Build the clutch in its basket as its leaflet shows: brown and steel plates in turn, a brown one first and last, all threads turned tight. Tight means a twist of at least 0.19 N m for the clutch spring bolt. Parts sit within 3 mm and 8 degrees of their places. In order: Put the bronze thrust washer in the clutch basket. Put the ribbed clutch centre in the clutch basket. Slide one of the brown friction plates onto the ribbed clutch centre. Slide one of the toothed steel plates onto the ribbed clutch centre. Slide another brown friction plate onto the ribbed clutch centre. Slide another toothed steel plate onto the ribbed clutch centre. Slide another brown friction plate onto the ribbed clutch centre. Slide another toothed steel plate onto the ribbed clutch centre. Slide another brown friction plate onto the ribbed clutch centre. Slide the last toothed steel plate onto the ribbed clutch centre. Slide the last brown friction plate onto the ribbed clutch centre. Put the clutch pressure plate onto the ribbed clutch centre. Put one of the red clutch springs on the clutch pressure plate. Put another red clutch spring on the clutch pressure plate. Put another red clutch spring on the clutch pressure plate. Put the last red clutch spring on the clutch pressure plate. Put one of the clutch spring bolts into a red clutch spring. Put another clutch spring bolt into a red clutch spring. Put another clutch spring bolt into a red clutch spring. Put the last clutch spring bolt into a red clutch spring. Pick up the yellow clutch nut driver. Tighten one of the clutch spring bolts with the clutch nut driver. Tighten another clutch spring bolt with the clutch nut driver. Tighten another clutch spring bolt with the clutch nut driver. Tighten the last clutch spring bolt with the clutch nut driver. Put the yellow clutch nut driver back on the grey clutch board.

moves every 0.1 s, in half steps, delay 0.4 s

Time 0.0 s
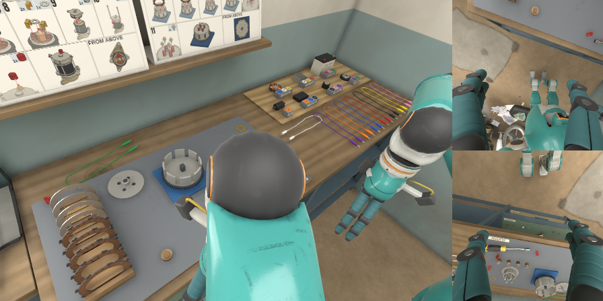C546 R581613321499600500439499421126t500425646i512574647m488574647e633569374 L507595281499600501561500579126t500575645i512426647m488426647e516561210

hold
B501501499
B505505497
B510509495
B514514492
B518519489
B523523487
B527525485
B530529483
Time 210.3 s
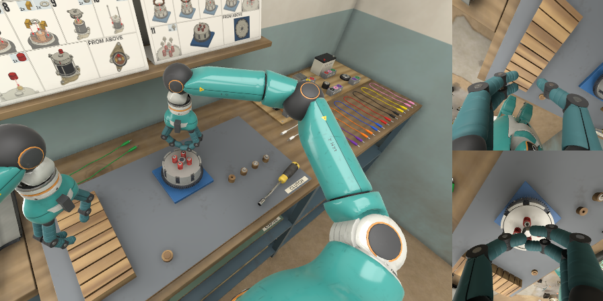C546 R476636381500600500599500490000t500490630i512511632m488503628e550581372 L431627310500600500539500592030t500524645i512477647m488477647e407586241

R500508500
R500508500
R500508500
R500508500
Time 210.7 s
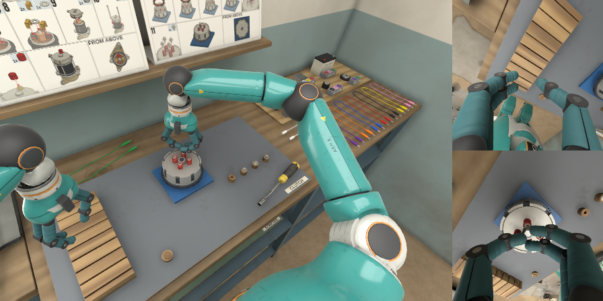C546 R476638381500600500599500490000t500490630i512511632m488503628e550581372 L431627310500600500539500592030t500524645i512477647m488477647e407586241

R500508500
R500508500
R500508500
R500508500
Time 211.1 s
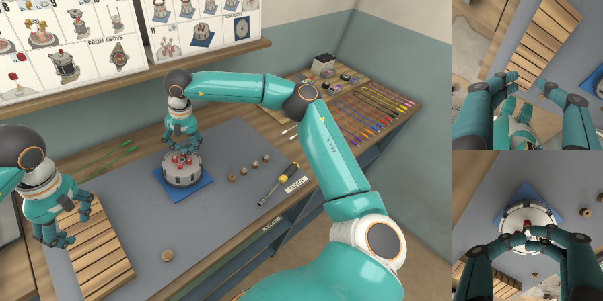C546 R476640381500600500599500490000t500490630i512511632m488503628e550582372 L431627310500600500539500592030t500524645i512477647m488477647e407586241

R500506500i500490494m500499499
R500500500
hold
hold
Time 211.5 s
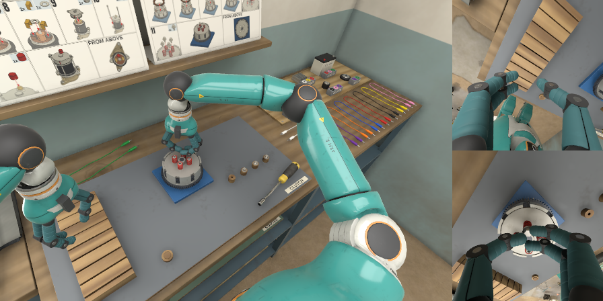C546 R476641381500600500599500490000t500490630i512511632m488503628e550583372 L431627310500600500539500592030t500524645i512477647m488477647e407586241

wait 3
Rt500504498i500493497
Rt500501500i500499500
Rt500499500i500501500m500501500
Rt500497500i500503500m500503500
Rt500495500i500504500m500505500
Rt500493500i500506500m500510501
Rt500495500i500503499m500510502
Rm500508502
hold
Rm500503501
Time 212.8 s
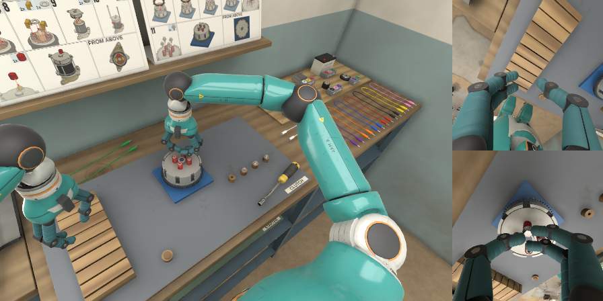C546 R476641381500600500599500490005t500487630i512513632m488504628e550583372 L431627310500600500539500592030t500524645i512477647m488477647e407586241

R500494500
R500478500t500501500m500501501
R506464501
R523462502
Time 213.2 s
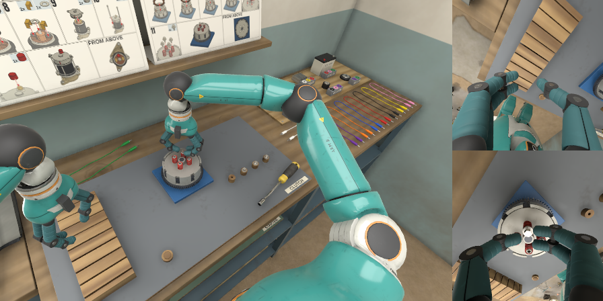C546 R476641381500600500599500490016t500482630i512516631m488514630e550583372 L431627310500600500539500592030t500524645i512477647m488477647e407586241

R549470503
R579486505
R596506506500502500500
R600528506
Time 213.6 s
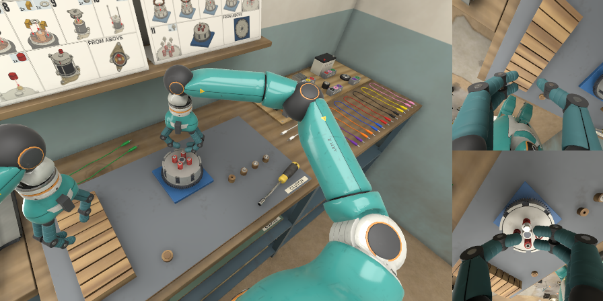C546 R477636381500600500599500490016t500483630i512516631m488516631e551581372 L431627310500600500539500592030t500524645i512477647m488477647e407586241

R599544505
R595554504499502497500e593516503
R593558503e587516498
R591558502498502499500e587520493
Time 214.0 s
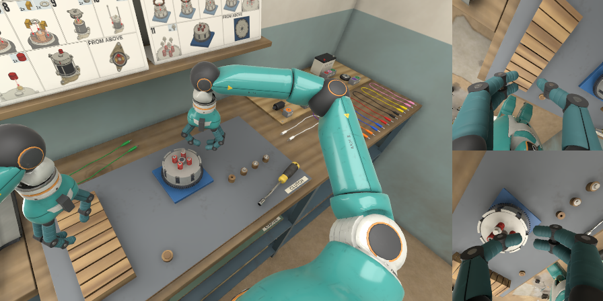C546 R494635382499600500599501489016t500483630i512516631m488516631e566579375 L431627310500600500539499592030t500524645i512477647m488477647e407586241

R586558504
R566556504500502500500
R543550502
R520538500
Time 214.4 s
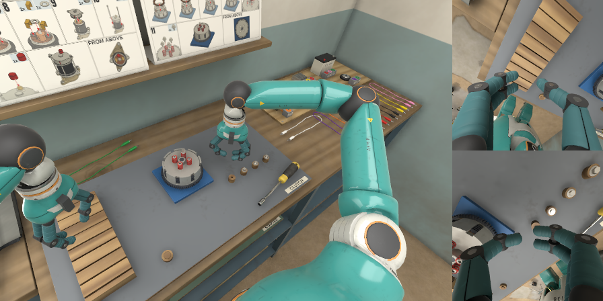C546 R515647383500600500599500488016t500483630i512516631m488516631e587583376 L431626310500600500539499592030t500524645i512477647m488477647e407586241

R506524501
hold
R500502500
hold
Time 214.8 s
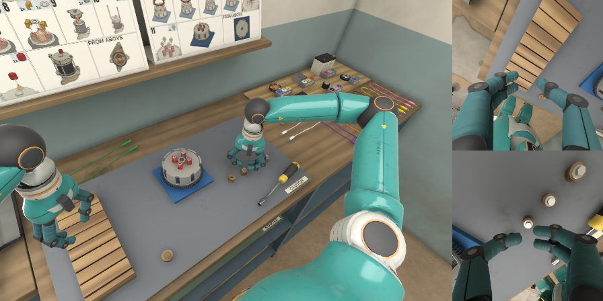C546 R528658384500600500599500487016t500483630i512516631m488516631e601588374 L431627310500600500539500592030t500524645i512477647m488477647e407585240

hold
R498502499
R497506501498498499500
R499508502498496499500
R499508502500496500500
R500508500
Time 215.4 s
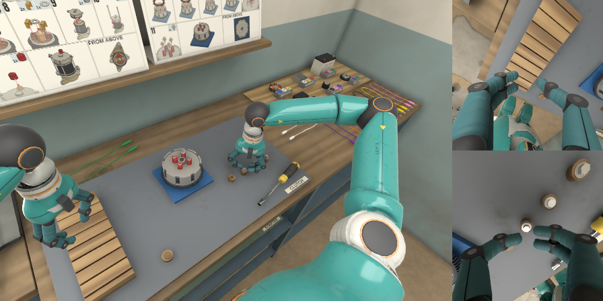C546 R528660384500600500599500487016t500483630i512516631m488516631e601589374 L431627310500600500539500592030t500524645i512477647m488477647e407585241

R498510499
R500510500
R500510500
R500510500
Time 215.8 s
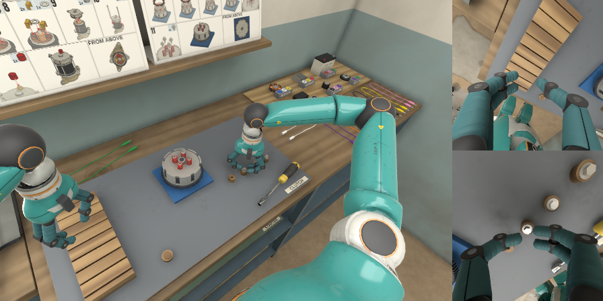C546 R528662384500600500599500489016t500483630i512516631m488516631e600589375 L431627310500600500539500592030t500524645i512477647m488477647e407585241

R500510500
R500510500
R500500500
Rt500499500
